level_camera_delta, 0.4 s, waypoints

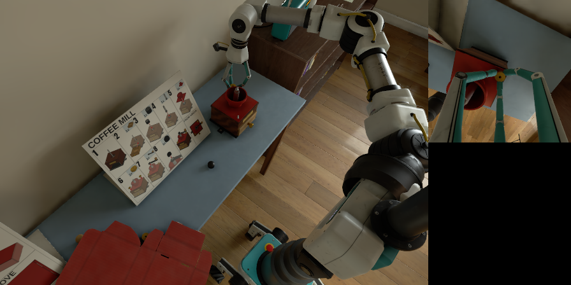R 100 791 770, -3 100 -4, 73 5 69, 18, tips 0 -13 199, 13 9 199, -15 9 199. Base. Camera 919, 2 85 53, 100 -3 0

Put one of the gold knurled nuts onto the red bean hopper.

R500505501500527500485t499517495i475487489m527485488 B500500500
